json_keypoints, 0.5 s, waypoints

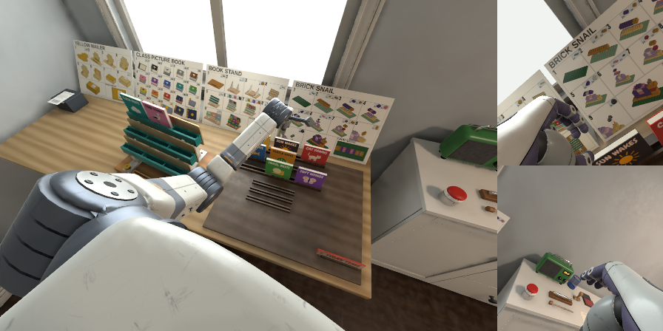R 502 -405 379, 53 0 -85, 85 0 53, 96, tips 15 -12 123, 21 106 124, 4 106 125, -13 107 122, -28 104 102. L 705 300 188, 18 5 -98, -94 -27 -18, 25, tips 15 -27 124, 23 -66 125, 6 -67 125, -10 -40 66, -22 -39 60. Base. Head 37 52. Camera 110 44 753, 49 36 -79, 60 -80 0
{"right": {"points": [438.0, -404.9, 481.2, 452.3, -405.4, 348.7, 550.7, -405.2, 410.1], "thumb": [15.0, -12.1, 123.0], "index": [21.1, 105.7, 124.2], "middle": [4.0, 106.4, 125.3], "ring": [-12.5, 106.8, 121.6], "little": [-28.1, 104.4, 102.2]}, "left": {"points": [683.8, 293.4, 306.2, 683.9, 293.6, 184.1, 726.2, 305.8, 192.4], "thumb": [15.0, -26.8, 124.3], "index": [23.4, -66.3, 125.1], "middle": [6.4, -66.9, 125.3], "ring": [-10.0, -40.4, 66.0], "little": [-21.6, -38.7, 60.0]}, "base": [0.0, 0.0, 0.000], "head": [0.638, 0.914]}

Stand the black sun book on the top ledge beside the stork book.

{"right": {"points": [438.0, -404.6, 481.1, 452.3, -405.2, 348.6, 550.7, -404.8, 410.0], "thumb": [14.9, -12.0, 123.1], "index": [21.1, 105.6, 124.2], "middle": [3.9, 106.3, 125.3], "ring": [-12.6, 106.7, 121.6]}, "left": {"points": [695.5, 276.9, 260.5, 696.0, 277.3, 138.4, 738.4, 289.7, 146.9], "thumb": [15.2, -26.3, 124.3], "middle": [6.3, -66.5, 125.3], "ring": [-10.1, -40.1, 65.3], "little": [-21.4, -38.6, 60.1]}, "base": [0.1, 0.0, 0.000]}
